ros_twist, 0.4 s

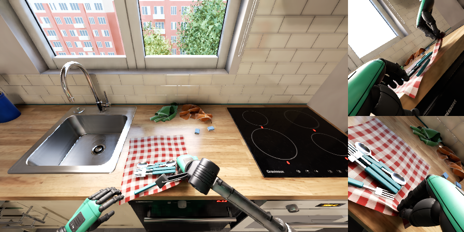R 336 -31 207, -3 3 -100, 98 20 -2, 0, tips 13 42 125, 22 48 125, 3 51 126, -13 47 122, -28 49 110. L 253 215 156, 54 -44 -72, -55 45 -70, 55, tips 15 -12 124, 21 -81 126, 4 -82 125, -13 -82 122, -27 -85 109. Base. Head 0 39. Camera 90 0 714, 77 0 -64, 0 -100 0

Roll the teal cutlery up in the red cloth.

right_twist: {linear: {x: 0.000, y: 0.000, z: 0.000}, angular: {x: 0.00, y: 0.00, z: 0.00}}
right_gripper: {position: 0.000}
right_thumb: {thumb_x: 0.000, thumb_y: 0.000, thumb_z: 0.000}
right_index: {index_x: 0.000, index_y: 0.000, index_z: 0.000}
right_middle: {middle_x: 0.000, middle_y: 0.000, middle_z: 0.000}
right_ring: {ring_x: 0.000, ring_y: 0.000, ring_z: 0.000}
right_little: {little_x: 0.000, little_y: 0.000, little_z: 0.000}
left_twist: {linear: {x: 0.033, y: -0.033, z: -0.017}, angular: {x: -0.01, y: -0.01, z: 0.02}}
left_gripper: {position: 0.055}
left_thumb: {thumb_x: 0.000, thumb_y: 0.000, thumb_z: 0.000}
left_index: {index_x: 0.000, index_y: 0.000, index_z: 0.000}
left_middle: {middle_x: 0.000, middle_y: 0.000, middle_z: 0.000}
left_ring: {ring_x: 0.000, ring_y: 0.000, ring_z: 0.000}
left_little: {little_x: 0.000, little_y: 0.000, little_z: 0.000}
cmd_vel: {linear: {x: 0.000, y: 0.000}, angular: {z: 0.000}}
head: {pan: 0.00, tilt: 0.00}
